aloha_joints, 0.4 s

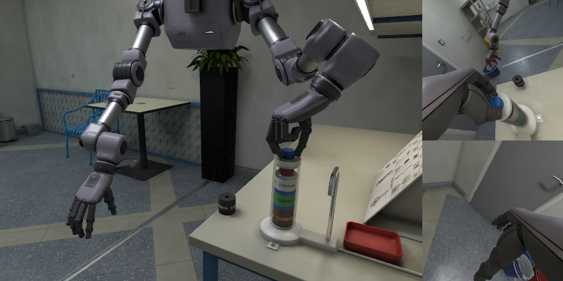R joints 39 -6 19 164 22 -165, 618 -82 786, 0 0 -100, 100 0 0, 96, tips 15 -12 123, 26 105 124, 5 106 125, -16 106 122, -40 102 103. L joints 39 29 65 61 -103 -80, 553 411 1035, -1 0 -100, -21 98 0, 23, tips 15 -26 125, 22 -66 126, 5 -63 126, -11 -41 66, -27 -38 60. Torso joints 601. Base. Camera 1162 443 1226, -91 -32 -28, -33 94 0
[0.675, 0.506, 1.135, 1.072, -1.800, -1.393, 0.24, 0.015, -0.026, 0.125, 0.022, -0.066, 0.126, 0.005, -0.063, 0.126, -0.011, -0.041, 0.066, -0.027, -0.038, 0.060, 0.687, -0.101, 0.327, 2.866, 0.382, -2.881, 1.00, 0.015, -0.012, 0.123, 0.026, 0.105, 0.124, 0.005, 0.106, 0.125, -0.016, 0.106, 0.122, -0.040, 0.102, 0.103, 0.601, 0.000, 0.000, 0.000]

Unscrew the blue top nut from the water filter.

[0.575, 0.539, 1.280, 1.090, -1.682, -1.171, 0.06, 0.019, -0.062, 0.110, 0.020, -0.045, 0.119, 0.005, -0.050, 0.118, -0.011, -0.041, 0.061, -0.027, -0.038, 0.056, 0.679, -0.101, 0.342, 2.871, 0.388, -2.887, 1.00, 0.015, -0.012, 0.123, 0.026, 0.105, 0.124, 0.005, 0.106, 0.125, -0.016, 0.106, 0.122, -0.040, 0.102, 0.103, 0.601, 0.000, 0.000, 0.000]
